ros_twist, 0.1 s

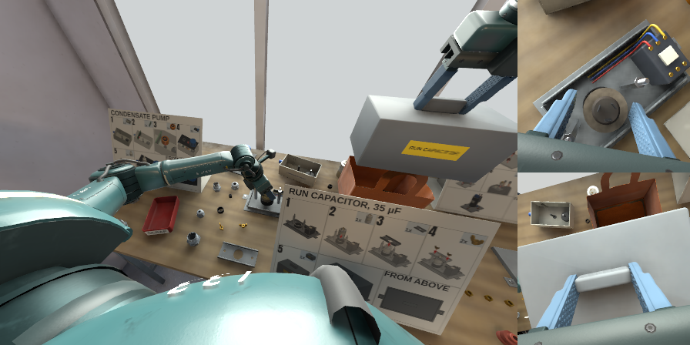R 511 -169 1293, 30 4 -95, 12 -99 0, 59. L 511 149 918, 31 -29 -90, -68 -73 0, 64. Base. Head 21 44. Camera 106 29 1418, 67 26 -69, 36 -93 0

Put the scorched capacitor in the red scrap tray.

right_twist: {linear: {x: 0.000, y: 0.000, z: 0.000}, angular: {x: 0.00, y: 0.00, z: 0.00}}
right_gripper: {position: 0.050}
left_twist: {linear: {x: 0.000, y: 0.000, z: 0.000}, angular: {x: 0.00, y: 0.00, z: 0.00}}
left_gripper: {position: 0.064}
cmd_vel: {linear: {x: 0.000, y: 0.000}, angular: {z: 0.00}}
head: {pan: 0.00, tilt: 0.00}
